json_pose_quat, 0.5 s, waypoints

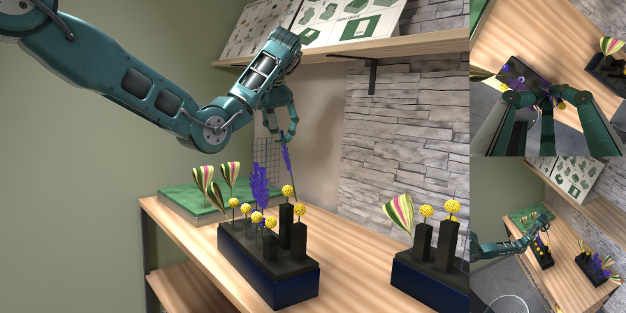R 624 -180 361, 29 -15 -94, -43 -91 1, 1, tips 0 -8 151, 10 6 153, -6 4 152. Base. Camera -170 -468 489, 86 46 -21, 48 -88 1
{"arm": {"position": [0.624, -0.180, 0.361], "rotation": [0.041, 0.963, -0.214, 0.161], "gripper": 0.001, "thumb": [0.000, -0.008, 0.151], "index": [0.010, 0.006, 0.153], "middle": [-0.006, 0.004, 0.152]}, "base": [0.000, 0.000, 0.000]}

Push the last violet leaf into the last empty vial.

{"arm": {"position": [0.679, -0.015, 0.336], "rotation": [-0.024, 0.997, -0.034, 0.061], "gripper": 0.000, "thumb": [0.000, -0.003, 0.149], "index": [-0.003, -0.002, 0.145], "middle": [0.003, -0.002, 0.146]}}
